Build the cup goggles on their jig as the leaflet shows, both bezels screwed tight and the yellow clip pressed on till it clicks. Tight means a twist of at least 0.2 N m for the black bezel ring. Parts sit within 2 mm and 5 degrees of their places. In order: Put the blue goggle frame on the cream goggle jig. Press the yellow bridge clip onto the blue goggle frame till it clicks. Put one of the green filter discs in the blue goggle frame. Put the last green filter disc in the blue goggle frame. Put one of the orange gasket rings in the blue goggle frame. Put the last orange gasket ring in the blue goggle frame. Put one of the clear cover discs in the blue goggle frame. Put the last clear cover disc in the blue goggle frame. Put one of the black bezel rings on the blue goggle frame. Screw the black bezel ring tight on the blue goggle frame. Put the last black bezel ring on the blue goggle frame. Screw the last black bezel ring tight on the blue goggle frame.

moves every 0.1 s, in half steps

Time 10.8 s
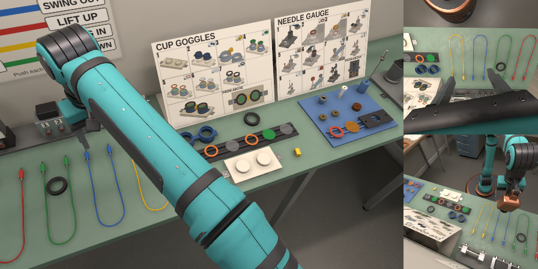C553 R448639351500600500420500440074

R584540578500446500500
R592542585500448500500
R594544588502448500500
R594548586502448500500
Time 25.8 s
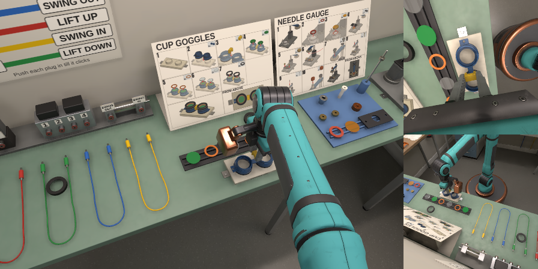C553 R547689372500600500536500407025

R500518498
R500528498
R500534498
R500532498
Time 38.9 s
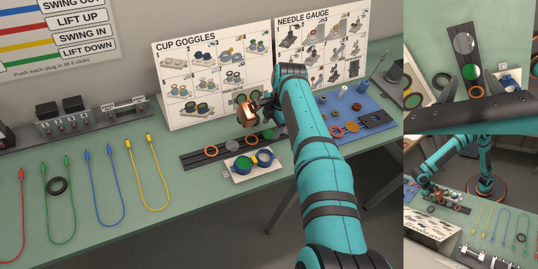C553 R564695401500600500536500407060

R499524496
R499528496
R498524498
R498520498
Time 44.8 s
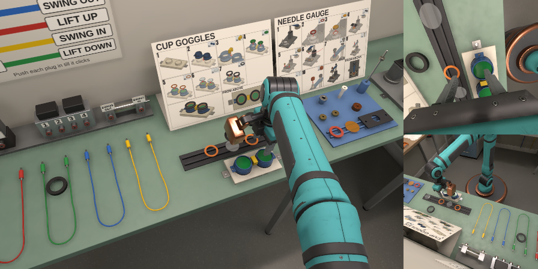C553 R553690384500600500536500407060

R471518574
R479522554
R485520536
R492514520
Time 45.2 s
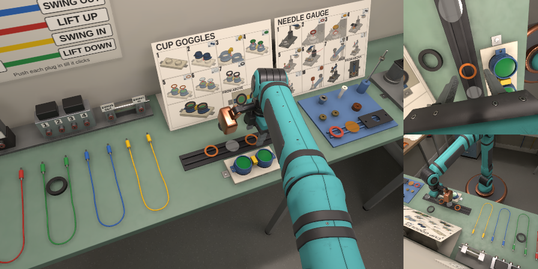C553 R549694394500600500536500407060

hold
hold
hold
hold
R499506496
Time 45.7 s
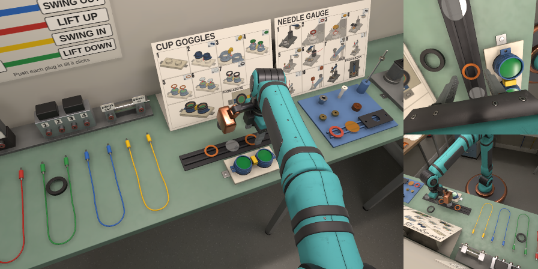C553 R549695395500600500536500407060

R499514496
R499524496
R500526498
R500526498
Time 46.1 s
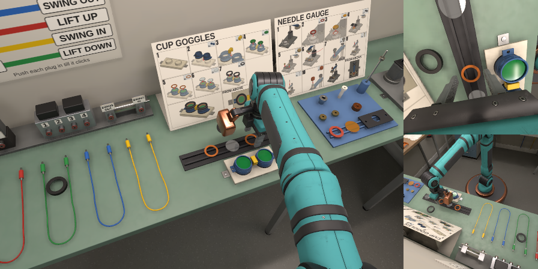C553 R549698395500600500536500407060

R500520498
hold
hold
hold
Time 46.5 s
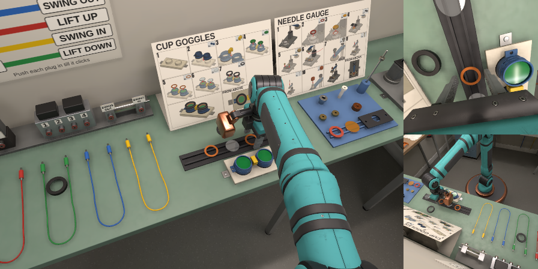C553 R549701395500600500536500407060

R500500498500500500481
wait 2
R500498498
hold
R500498498502500500494
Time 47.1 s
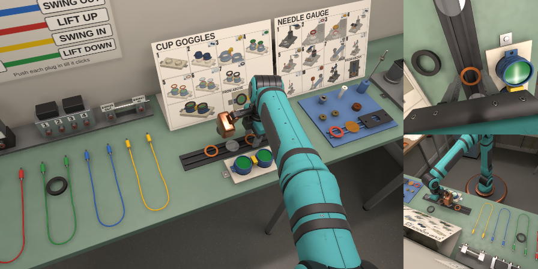C553 R549701395500600500536500407045

hold
hold
R500498498500500500500
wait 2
R500488498
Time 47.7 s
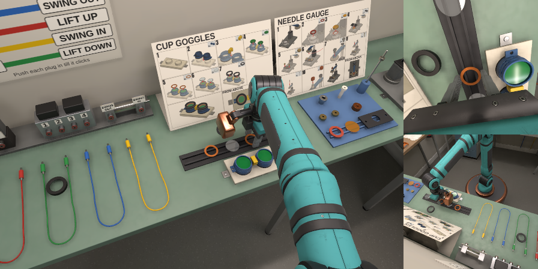C553 R549701395500600500536500407045

R499474496
R503454487
R507438474
R519436447
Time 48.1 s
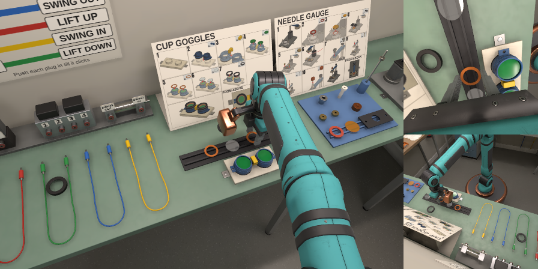C553 R549695393500600500536500407045

R528444422
R534464409
R534480411
R525492427
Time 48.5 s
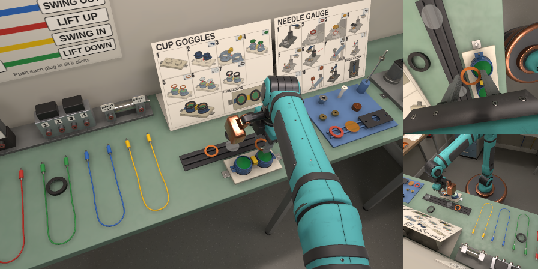C553 R553689382500600501536501407045

R519498445
R511498467
R506498482
hold
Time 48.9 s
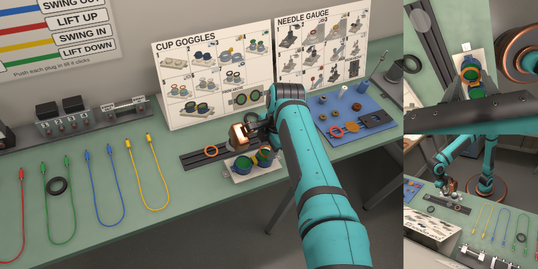C553 R556689375500600500536500407045

hold
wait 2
R500506498
R499514496
R499518496
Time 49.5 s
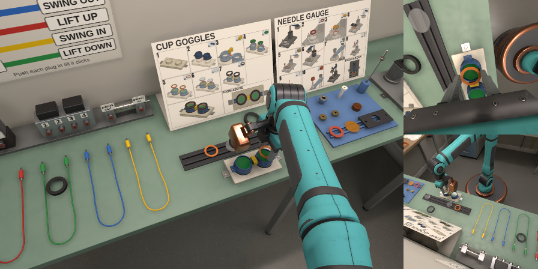C553 R556689375500600500536500407045

R500518498
R500514498
R500512498
R500508498
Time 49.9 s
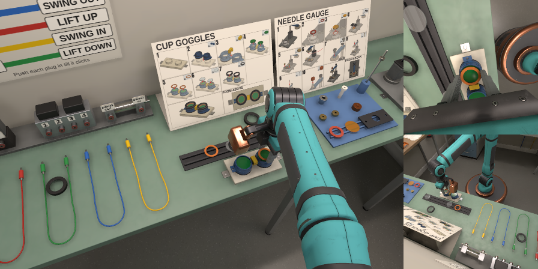C553 R556693375500600500536500407045

hold
hold
hold
hold
R500498498500500500515
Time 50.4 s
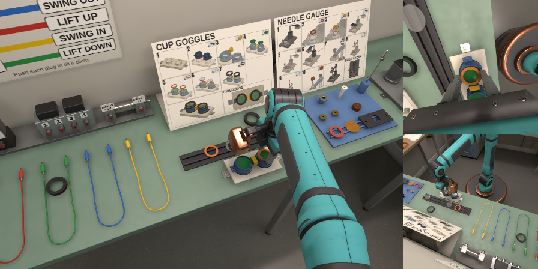C553 R556693375500600500536500407045

hold
hold
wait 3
R498490498
R492482500
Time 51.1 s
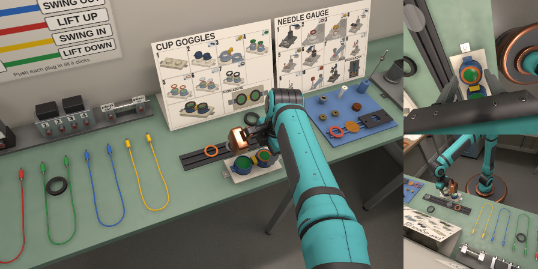C553 R556693375500600500536500407060

R472478502
R450478507
R423484512
R403488517
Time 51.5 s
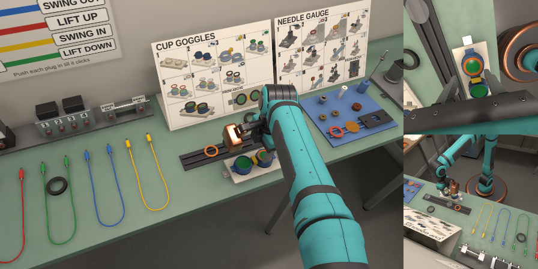C553 R550690376500600500536500407060

R383494519
R372498521
R370504522
R376508520
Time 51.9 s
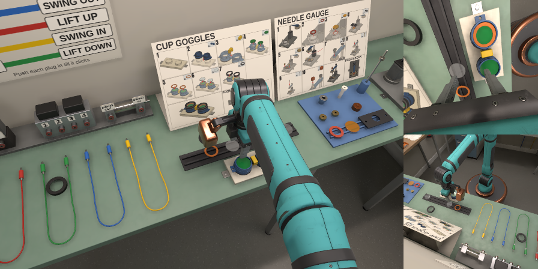C553 R532690380501600500536500407060

R393514517
R413520512
R437520509
R457518507
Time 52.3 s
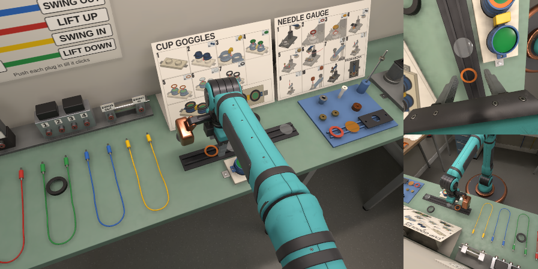C553 R517693382501600500536500407060

R474512503
hold
hold
hold
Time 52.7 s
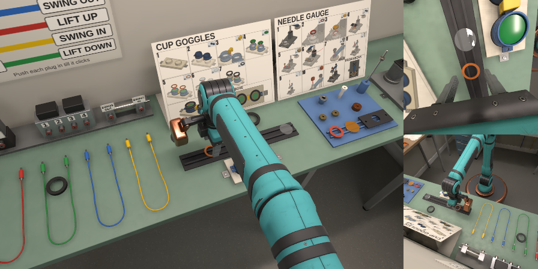C553 R513695383500600500536500407060

hold
R502506498
R502514498
R502524498
R502526498
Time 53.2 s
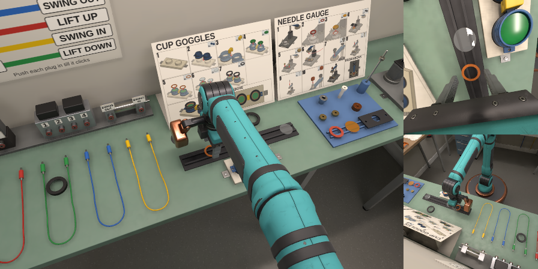C553 R513697383500600500536500407060

R502526498
R502520498
R500512498
hold
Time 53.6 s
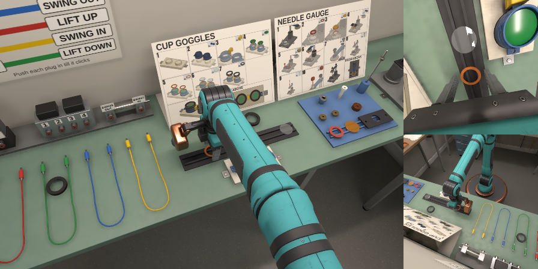C553 R514701383500600500536500407060

hold
hold
R502498500500500500481
hold
hold
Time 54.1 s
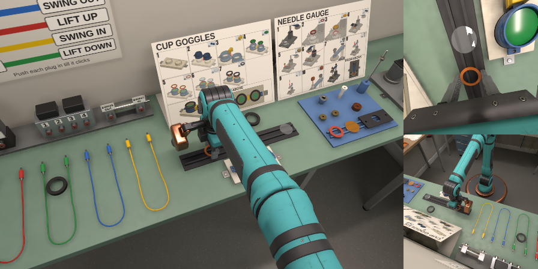C553 R514701383500600500536500407045

R500498498
hold
R500498498500500500494
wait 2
R500488498
R502476498
R507456494
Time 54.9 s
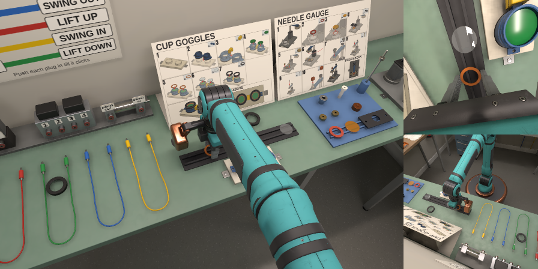C553 R514700383500600500536500407045

R518442488
R541438473
R567444459
R587462447
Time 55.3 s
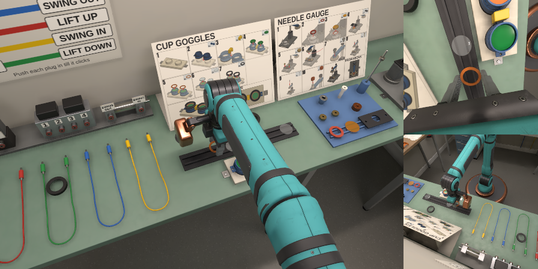C553 R518692380500600500536500407045

R598478440
R592492444
R581496450
R561498460
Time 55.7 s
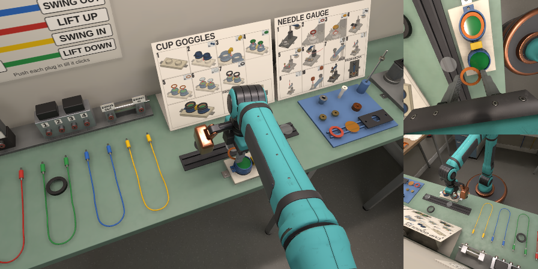C553 R532689372499600500536500407045

R543498472
R527498482
hold
hold
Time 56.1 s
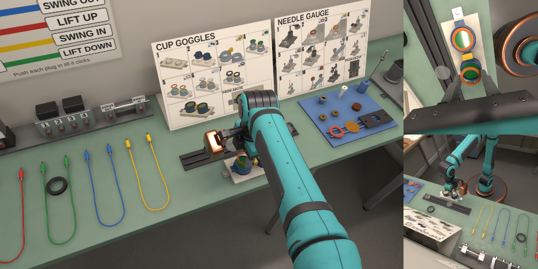C553 R538689368500600500536500407045

hold
hold
R500504498
R502512498
R502518500
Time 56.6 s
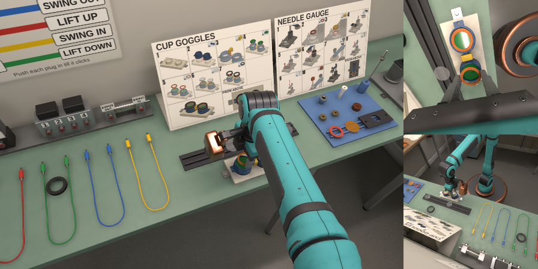C553 R538690368500600500536500407045

R502520500
R500516500
R500514498
hold
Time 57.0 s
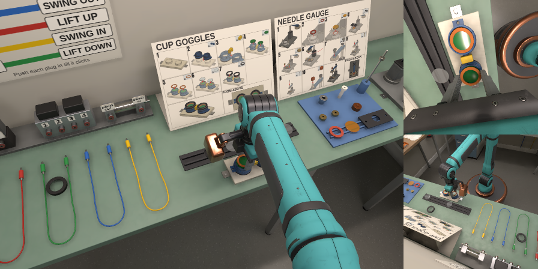C553 R538693368500600500536500407045

hold
hold
hold
R500498498500500500515
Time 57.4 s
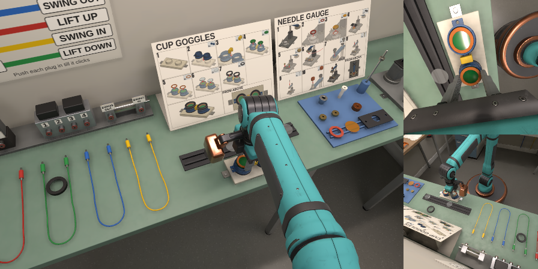C553 R538693368500600500536500407047

hold
hold
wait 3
R500490500
R499482504
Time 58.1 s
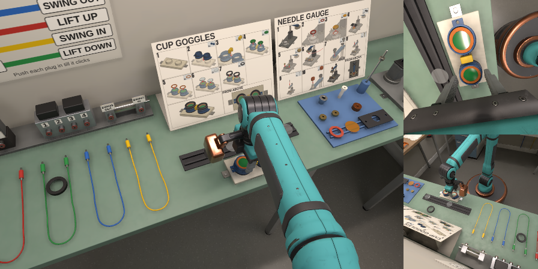C553 R538693368500600500536500407060

R492476522
R484478542
R475488567
R470498582
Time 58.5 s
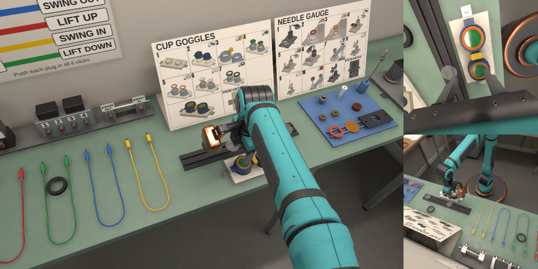C553 R536690375500600500536500407060

R471510584
R475518573
R481520555
R488518537
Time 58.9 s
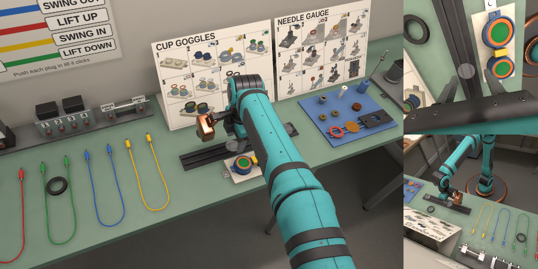C553 R533693386500600499536499407060

R492512522
hold
hold
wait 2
R500506498
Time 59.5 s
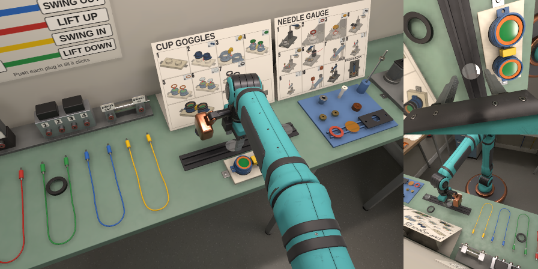C553 R532694389500600500536500407060

R499516496
R499524496
R499528496
R500526498
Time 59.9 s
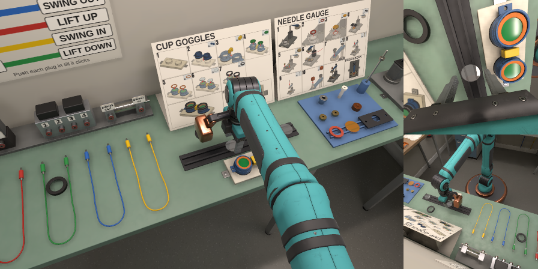C553 R532697388500600500536500407060

R500522498
hold
hold
hold
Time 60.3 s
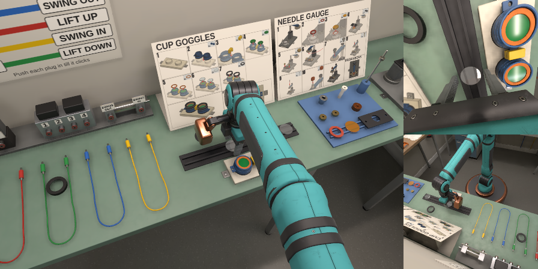C553 R531701388500600500536500407060

R500498498500500500481
hold
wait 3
R502498500502500500494
hold
